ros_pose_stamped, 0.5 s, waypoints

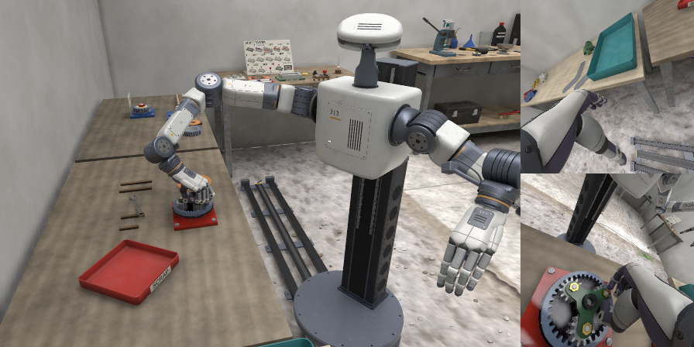R 508 -291 60, 0 -1 -100, -64 77 0, 11, tips 17 29 107, 18 65 107, 6 43 74, -10 40 66, -21 40 59. L 409 473 188, 0 0 -100, -100 0 0, 96, tips 15 12 123, 21 -106 124, 4 -106 125, -13 -107 122, -28 -104 102. Base. Camera 1121 652 705, -62 -65 -44, -72 69 -1
right_pose: {position: {x: 0.5078, y: -0.2910, z: 0.0597}, orientation: {x: 0.343, y: -0.939, z: 0.002, w: 0.002}}
right_gripper: {position: 0.0108}
right_thumb: {thumb_x: 0.0171, thumb_y: 0.0286, thumb_z: 0.1067}
right_index: {index_x: 0.0176, index_y: 0.0655, index_z: 0.1073}
right_middle: {middle_x: 0.0063, middle_y: 0.0435, middle_z: 0.0743}
right_ring: {ring_x: -0.0096, ring_y: 0.0404, ring_z: 0.0664}
right_little: {little_x: -0.0213, little_y: 0.0396, little_z: 0.0595}
left_pose: {position: {x: 0.4087, y: 0.4727, z: 0.1878}, orientation: {x: -0.707, y: 0.707, z: 0.000, w: 0.000}}
left_gripper: {position: 0.0960}
left_thumb: {thumb_x: 0.0150, thumb_y: 0.0120, thumb_z: 0.1231}
left_index: {index_x: 0.0211, index_y: -0.1056, index_z: 0.1242}
left_middle: {middle_x: 0.0040, middle_y: -0.1062, middle_z: 0.1253}
left_ring: {ring_x: -0.0126, ring_y: -0.1069, ring_z: 0.1215}
left_little: {little_x: -0.0281, little_y: -0.1044, little_z: 0.1022}
base: {forward: 0.0000, left: 0.0000, turn_left: 0.000}

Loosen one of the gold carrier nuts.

right_pose: {position: {x: 0.5061, y: -0.2907, z: 0.0602}, orientation: {x: 0.351, y: -0.936, z: -0.004, w: 0.001}}
right_gripper: {position: 0.0046}
right_thumb: {thumb_x: 0.0181, thumb_y: 0.0320, thumb_z: 0.1058}
right_index: {index_x: 0.0186, index_y: 0.0588, index_z: 0.1067}
right_middle: {middle_x: 0.0062, middle_y: 0.0435, middle_z: 0.0747}
right_ring: {ring_x: -0.0096, ring_y: 0.0404, ring_z: 0.0654}
right_little: {little_x: -0.0209, little_y: 0.0398, little_z: 0.0597}
left_pose: {position: {x: 0.4087, y: 0.4726, z: 0.1878}, orientation: {x: -0.707, y: 0.707, z: 0.000, w: 0.000}}
base: {forward: -0.0001, left: -0.0002, turn_left: 0.000}
